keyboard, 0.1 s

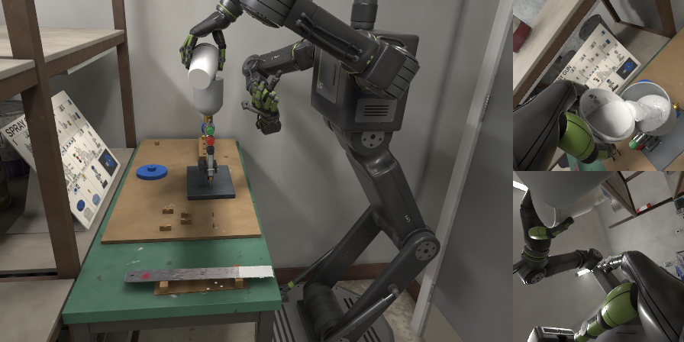R 48 188 1098, 25 -93 -27, -49 12 -86, 96, tips 15 -12 123, 23 105 124, 6 107 125, -10 40 66, -21 39 59. L -131 150 1053, 1 100 -7, 100 -1 -8, 67, tips 15 -9 124, 20 -92 126, 4 -91 125, -12 -90 122, -27 -86 109. Base. Camera 534, 2 40 92, 100 -4 0

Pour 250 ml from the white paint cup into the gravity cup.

L> x15
